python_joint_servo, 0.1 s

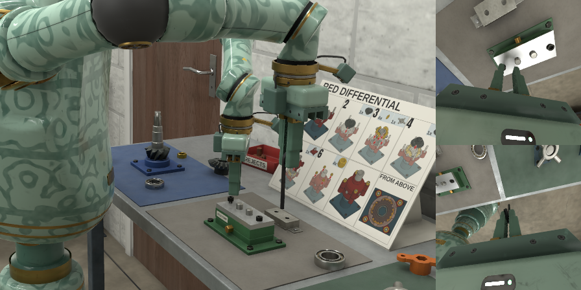R joints 121 48 -113 101 136 -100 46, 479 -259 249, 0 1 -100, 54 -84 0, 5. L joints 101 17 -115 106 111 -78 105, 399 43 91, 0 0 -100, -10 -100 0, 19. Torso joints 371. Base. Camera 390 -1222 540, -2 96 -27, 100 3 3
right.servo_j([2.104, 0.838, -1.977, 1.755, 2.381, -1.740, 0.808])
right.gripper.move(0.005)
left.servo_j([1.771, 0.289, -2.009, 1.851, 1.933, -1.355, 1.831])
left.gripper.move(0.019)
torso.move(0.371)
base.move(0.000, 0.000, 0.000)

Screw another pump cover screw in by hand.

right.gripper.move(0.000)
left.servo_j([1.822, 0.287, -2.068, 1.873, 1.953, -1.293, 2.251])
